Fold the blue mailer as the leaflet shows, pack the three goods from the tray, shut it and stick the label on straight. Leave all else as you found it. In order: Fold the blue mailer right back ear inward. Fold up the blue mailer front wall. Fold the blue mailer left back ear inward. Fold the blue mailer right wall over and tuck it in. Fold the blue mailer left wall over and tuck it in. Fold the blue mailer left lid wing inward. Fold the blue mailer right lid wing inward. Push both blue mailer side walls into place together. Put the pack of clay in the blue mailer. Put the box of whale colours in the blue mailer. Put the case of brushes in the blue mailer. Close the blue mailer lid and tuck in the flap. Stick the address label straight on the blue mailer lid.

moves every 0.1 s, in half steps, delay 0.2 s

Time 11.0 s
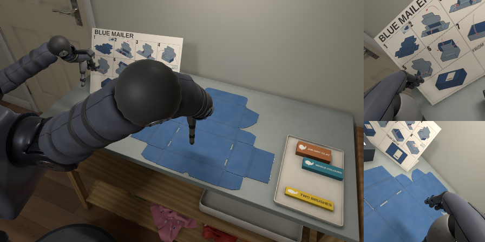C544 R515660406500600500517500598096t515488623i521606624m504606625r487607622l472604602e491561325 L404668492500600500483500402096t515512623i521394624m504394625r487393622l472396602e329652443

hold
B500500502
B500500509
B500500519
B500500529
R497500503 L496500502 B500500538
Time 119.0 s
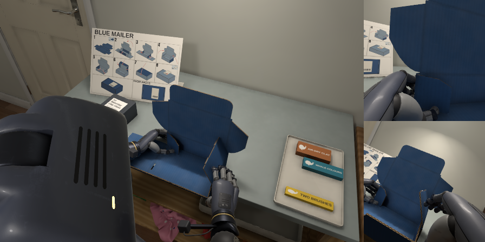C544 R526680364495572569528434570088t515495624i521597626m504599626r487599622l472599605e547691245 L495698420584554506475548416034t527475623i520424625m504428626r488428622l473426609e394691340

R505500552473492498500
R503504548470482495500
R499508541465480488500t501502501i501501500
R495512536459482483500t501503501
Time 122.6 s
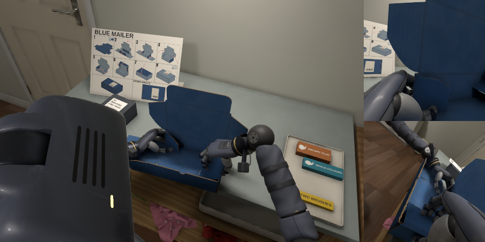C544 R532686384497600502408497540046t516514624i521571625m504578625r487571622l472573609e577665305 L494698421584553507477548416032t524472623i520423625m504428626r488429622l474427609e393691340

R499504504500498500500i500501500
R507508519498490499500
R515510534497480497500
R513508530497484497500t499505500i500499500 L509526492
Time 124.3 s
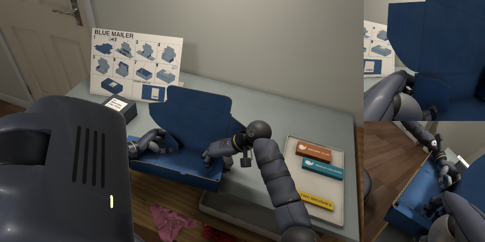C544 R535693389503600499405503531036t515521624i521568624m504576624r487569622l472572609e574663311 L494698421584553507477549416032t524472623i520423625m504428626r488429622l473427609e394691340

R502516501t501511498i500496499m500497500l500498500
R502512501t501511498i500496499l500498500
Rm500498500r500498500
R499508502l500498500
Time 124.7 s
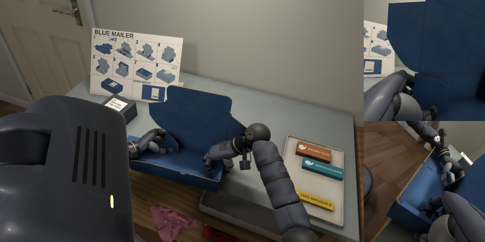C544 R536695389505600499405505532028t515525623i521564624m504573625r487567622l472570609e574663311 L494698421584553507477549416032t524472623i520423625m504428626r488429622l473427609e394691340

Ri499497500m500498500
Rt501510499i499496500r500498500
Rt502513497i499495499m500498499
R502506501t502520495i500492498m500497499r500498499
R503506500t503521494i500491497m500497499r500500499
R504506501t503522494i500489497m500496500r501496499l500498500
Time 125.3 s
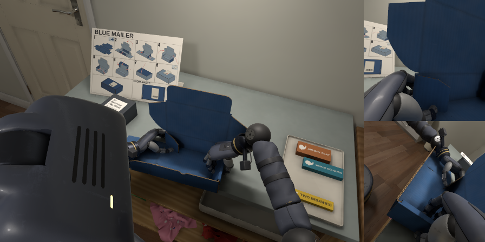C544 R536695389505600499405505531026t515526624i520564624m504570624r487565622l472568609e574663311 L494698421584553507477549416032t524472623i520423625m504428626r488429622l473427609e394691340

R506506500t503523493i500487496r501497499
R506506500t503523493i499486496m500497500l501497500
R508506499t503524492i499483495m500496499r500496499
R510506498t503525491i499482495l500498500
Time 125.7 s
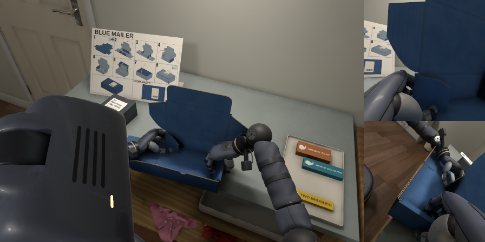C544 R537695388505600499405505531021t515529624i521564625m504567624r488565621l472566609e575663310 L494698421584553507477549416032t525472623i520423625m504428626r488429622l473427609e394691340

R510506498t503526490i499480493m500495498l500498500 L509524492
R508506499t504526490i499480493m500494498r500495498l500498500
Rt504527489i499479492r500495498l500498500
hold
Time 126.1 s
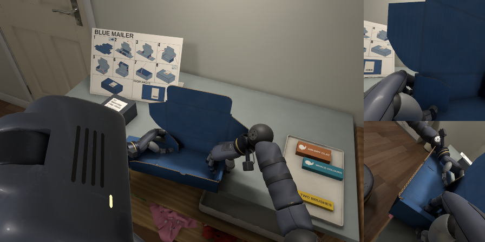C544 R538695388505600499405505531016t515532623i520563625m504565623r487564621l472564609e575663310 L494698421584554507477549416032t525472623i520423625m504428626r488429622l473427609e394691339

Rt504527489i500481493m500496499l500498500
hold
R497502503500498500500t504526489i500484494m500497500r500500501l500498500 L507526492
Rt504527488i499482493m500497500l500498500
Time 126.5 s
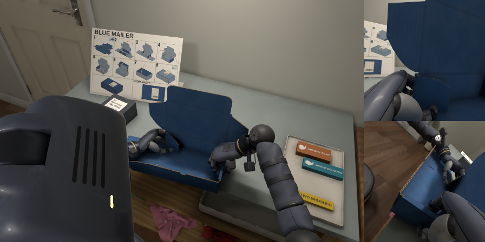C544 R539695388505600499405505531005t515538622i521556623m504559622r487559619l472562609e575663309 L494698421584554507476548416032t525472623i520424625m504428626r487429622l473427609e394691339

Rt504529486i498480491m500495499r500499500l500497500
Rt503524490i497483493l500498500
Rt500510496i497493497m500499499l500501500
Rt500499500i501501500m500502500r500501500l500503500
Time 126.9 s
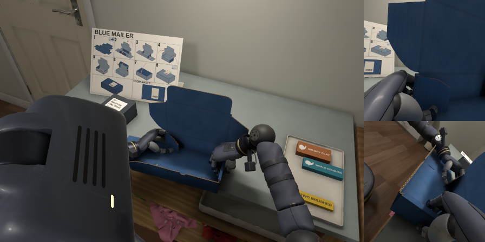C544 R539695388505600499405505531004t517538622i523556624m504558623r487559620l472559609e575663309 L494698421584554507476549416032t525472623i520424625m504428626r487429622l473427609e394691340

Rt500498500i500503500m500503500r500503500l500504500
Rt500498500i500503500m500504500r500504500l500504500
Ri500502500m500501500
Rm500499500
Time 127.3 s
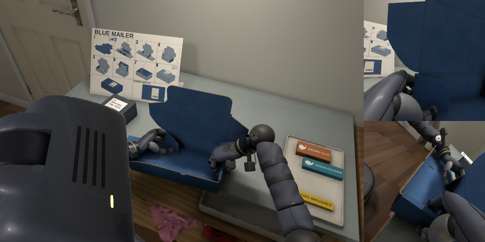C544 R539695388505600499405505531009t516535623i523559624m504560623r487560620l472562609e575663309 L494698421584554507476549416032t525472623i520424625m504428626r487429622l473427609e394691340

Rt500501499
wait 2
Rt499502499
R500500503
R500496503
R500492503t499503499
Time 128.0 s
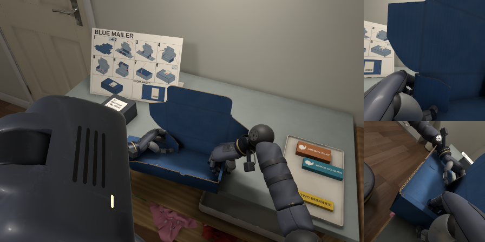C544 R539695388505600499405505531011t516534622i523560625m504560623r487563620l472564609e575663309 L494698421584554507476549416032t525472623i520424625m504428626r487429622l473426609e394691339

R500486503
R500462503
R502436501500500503500
R502424501502500507500t500504499
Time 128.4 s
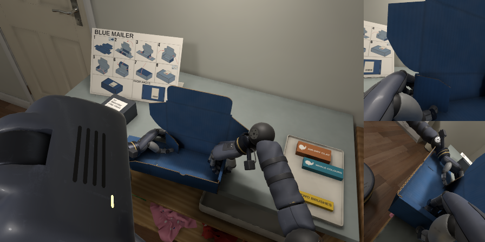C544 R539691388505600499405505531011t515534622i523560625m504560623r487563620l472564609e576661310 L494698421584554507476549416032t525473623i520424625m504428626r487429622l473426609e394691339

R503428503502500507500t501504499
R516456503500500506500
R530488502t500498501i500502500m500502501r500501501l500503500
R528514501t500494503i499503501m500503502
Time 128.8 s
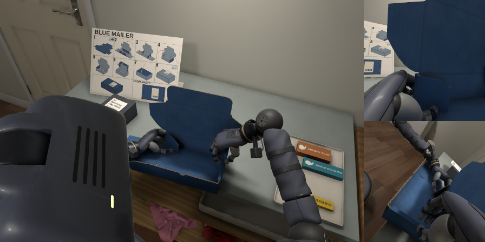C544 R540677388501600500405501531008t516537621i523560625m504560623r487563620l472564609e578657312 L494698421584554507476549416032t525473623i520424625m504428626r487428622l473426609e394691340

R514528502t499493503i499504501m500504502r500502501
R503532503
R500532503i499503501m500502501r500501501
R503534503t500499500i499505501
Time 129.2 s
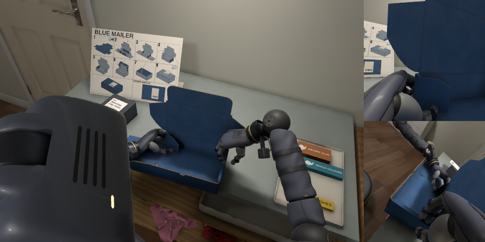C544 R543679387500600501405500531016t515531624i522560624m504563624r487564621l472567609e578657311 L494698421584554507476549416032t525472623i520424625m504428626r487428622l473426609e394691340

R506534502i499507502m500503502
R506534502i500509503m500505502
Ri500511504
Ri500512504m500506503 L505524497
Ri500513504m500507504
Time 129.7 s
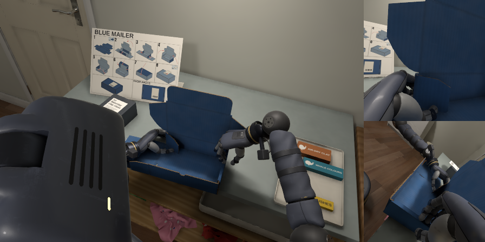C544 R543679388499600502405499531015t515530624i521558623m504561623r487565622l472567609e578658311 L494698420584554507476549416032t525472623i520424625m504428626r487428622l473426609e394691340

Ri500515504
R503540503i500516504m500507504
R503546503i500517504m500508504
R503548503i500518504
Ri500519504m500509504
Ri500520504m500510504
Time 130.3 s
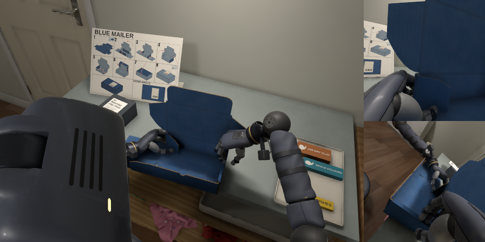C544 R543679387499600502405498531016t515530624i521559623m504562624r487565622l472567609e578658310 L494698420584554507476548416032t525472623i520423625m504428626r487428622l473426609e394691340

Ri500521505m500510505
R503546503i500523504m500511505
R503536503i500524504
R503524503i500524504m500511505
R498510499495502496500i500524504
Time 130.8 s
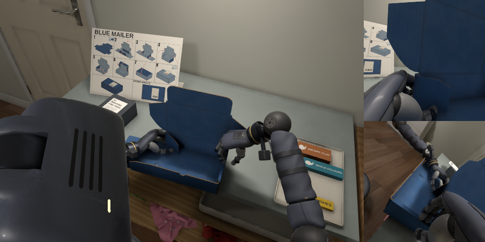C544 R543679387499600502405498531017t515530624i521561624m504564625r487565622l472567609e578658310 L494698420584554507476548416032t525472623i520423625m504428626r487428622l473426609e394691340

R495500496i500523503
R493502496
R493508499i500497499m500505501
R499518502i500484498m500497498
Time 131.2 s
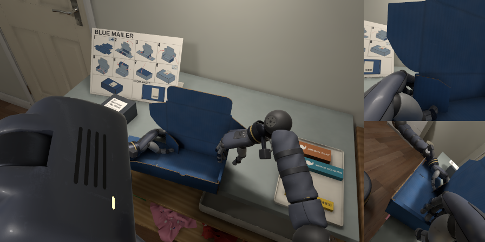C544 R543678386500600500405500531033t515530624i521583628m504571629r487565622l472567609e579657310 L494698420584554507476548416032t525473623i520424625m504428626r488429622l473427609e394691340

R502526501t500499500i500483498m500493497
R503526503i500489498m500493497r500501500 L505526497
R504530501m500494498
R507532501497502500500i500495499m500494498r500504502
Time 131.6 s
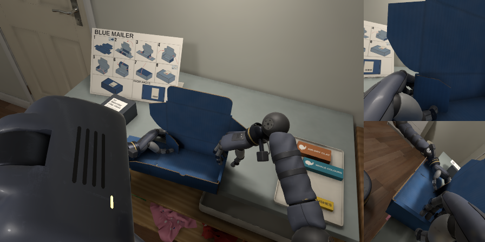C544 R542680386500600502405500531024t515529624i521568626m504568627r488562620l472567609e579659309 L494698420584554507476548416032t525473623i520424625m504428626r488429622l473427609e394691340

R508532499496502499500
Ri500496499m500495498r499508504
Ri500496499r499509505
Ri500495499r499510505
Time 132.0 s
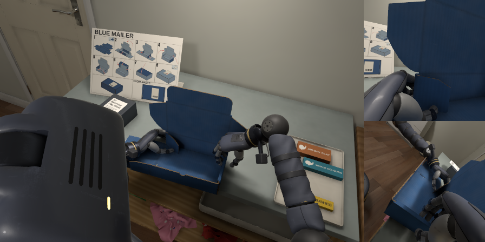C544 R542681387499600503405498532022t515529624i521566626m504566625r488560618l472567609e579659309 L494698420584554507476549416032t525473623i520424625m504428626r488429622l473427609e394691340

Rr499511506
R510526501t500496500i500499499m500499499r499515505l500504500
R510506501t500488500i500509499m500509499r500522505l500512500
R508482499493502499500t500485500i500515499m500512499r500532504l500515500
R501466496497516503500i499514499m500514499r500533503 L505526497
R495464493505532507500i500508500m500509500r500512499 L504526495
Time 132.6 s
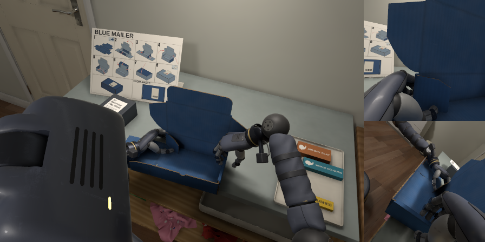C544 R543679386500600501405500533039t515519625i521574625m504573624r488577623l472577609e579658309 L494698420584554507476548416032t525473623i520424625m504428626r488429622l473427609e394691340

R493478486511548509500i500501501m500503501r500494499
R492492482512556510500r500489499
R490500481514560512500
R489502482515562513500r500496500
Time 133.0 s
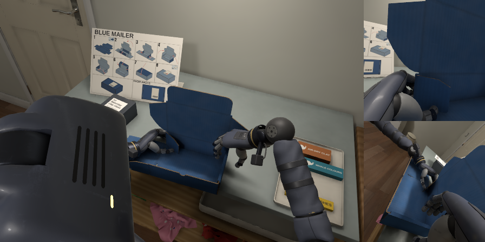C544 R541673383496600509421491560053t515513624i521581626m504581625r488585622l472582609e582662299 L494698420584554507476549416032t525473623i521424625m504428626r488429622l473427609e394691340

R489504482514562515500
R490506481512562513500
R489508482514562512500
R489508482514562512500
